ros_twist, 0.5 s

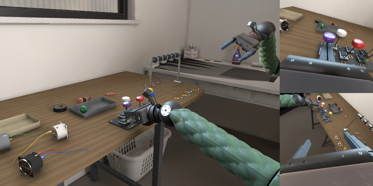R 622 -56 271, 61 59 -54, 80 -47 38, 110. L 922 430 63, 95 -16 -26, -17 -99 0, 2. Camera 495 1114 414, 46 -83 -31, -87 -49 2

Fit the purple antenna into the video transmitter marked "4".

right_twist: {linear: {x: 0.000, y: 0.000, z: 0.000}, angular: {x: 0.00, y: 0.00, z: 0.00}}
right_gripper: {position: 0.110}
left_twist: {linear: {x: 0.000, y: 0.000, z: -0.002}, angular: {x: -0.01, y: 0.01, z: 0.00}}
left_gripper: {position: 0.013}
